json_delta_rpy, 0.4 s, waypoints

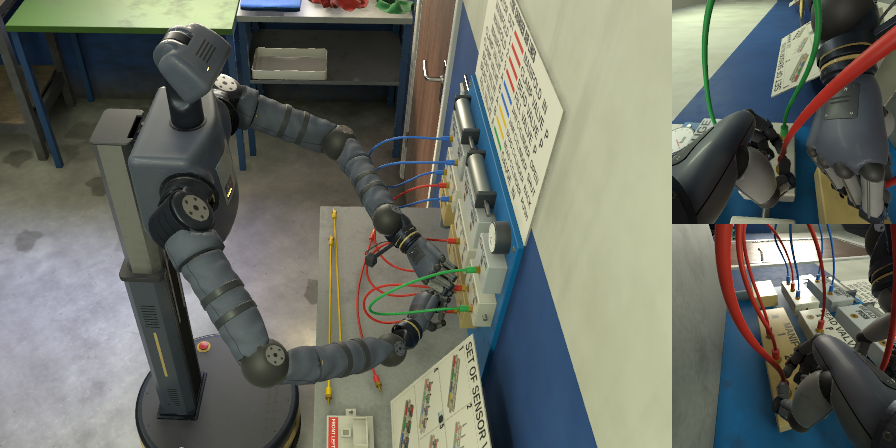R 650 -156 931, 80 35 -49, -5 85 53, 0, tips 18 35 106, 19 56 108, 6 43 74, -10 40 66, -22 39 59. L 652 -191 1045, 82 -18 -55, -2 94 -34, 0, tips 18 -35 106, 19 -55 107, 6 -43 74, -10 -40 66, -21 -39 59. Base. Camera 407 -1213 2197, -2 73 -68, 100 4 1

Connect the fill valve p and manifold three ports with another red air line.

{"right": {"position": {"x": 6.5, "y": -0.7, "z": -0.7}, "thumb": {"thumb_x": 0.1, "thumb_y": 2.8, "thumb_z": -0.3}, "index": {"index_x": 0.0, "index_y": -2.8, "index_z": -1.3}, "middle": {"middle_x": -0.2, "middle_y": 0.4, "middle_z": -0.1}, "ring": {"ring_x": 0.0, "ring_y": -0.2, "ring_z": 0.6}, "little": {"little_x": 0.8, "little_y": -0.1, "little_z": -0.1}}, "left": {"position": {"x": 7.9, "y": 1.0, "z": -0.4}, "thumb": {"thumb_x": 0.6, "thumb_y": -8.1, "thumb_z": -3.5}, "index": {"index_x": 1.4, "index_y": 9.3, "index_z": -3.5}, "middle": {"middle_x": 0.0, "middle_y": -0.4, "middle_z": -4.4}, "ring": {"ring_x": 0.1, "ring_y": 0.1, "ring_z": -5.2}, "little": {"little_x": 1.5, "little_y": -1.1, "little_z": -5.1}}, "base": {"forward": 0.1, "left": 0.0, "turn_left": 0.0}}
